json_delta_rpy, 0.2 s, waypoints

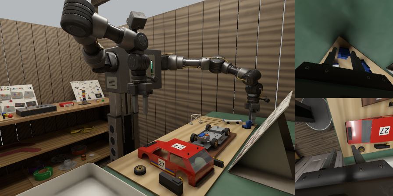R 397 -251 1045, 0 0 -100, 99 11 0, 47. L 623 489 879, 0 0 -100, 51 -86 0, 44. Base. Camera 960 -720 1215, -73 66 -16, 68 74 -3

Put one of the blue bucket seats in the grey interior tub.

{"right": {"position": {"x": 0.0, "y": 0.1, "z": 0.0}}, "left": {"position": {"x": 0.2, "y": 0.2, "z": -0.1}, "grip": 0.06}}
